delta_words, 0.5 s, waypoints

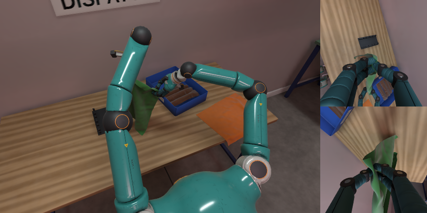R -14 680 759, -60 76 25, -1 31 -95, 0, tips 0 -8 147, 12 7 147, -12 7 149. L -152 526 709, -39 87 30, -3 -34 94, 0, tips 0 6 145, 12 -2 146, -12 -2 147. Base. Camera 977, 1 72 69, 100 -1 0

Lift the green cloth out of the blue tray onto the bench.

R right 20 up 27 away 17 tipaway 5 ccw 2 tipright 10t500517492i500490495m500486494 L left 5 down 5 away 4 tipaway 5 ccw 3 tipright 6t500489495i500508496m500508496 B500500500
